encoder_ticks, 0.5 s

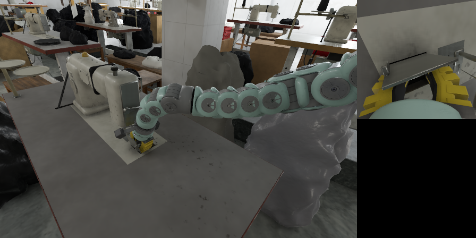R joints -37 20 -19 6 -30 -24 127, 504 459 16, 30 22 -93, 75 56 37, 28. Torso joints 557. Camera -12 413 458, 82 -15 -55, -15 -99 5
1628,2277,1836,2112,1706,1779,3488,28,557

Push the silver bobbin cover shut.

1657,2243,1740,2188,1543,1699,3409,9,559
